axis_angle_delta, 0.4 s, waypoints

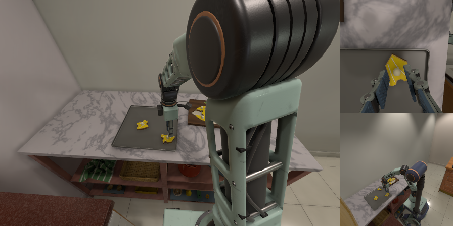R 426 168 78, 1 -1 -100, -97 -25 -1, 32. Base. Camera 3 140 583, 74 5 -67, 6 -100 0

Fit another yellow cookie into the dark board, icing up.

position: 0.1 0.7 -3.7; rotation: 0.93 0.36 -0.04 0.6
base: 0.0 0.0 0.0
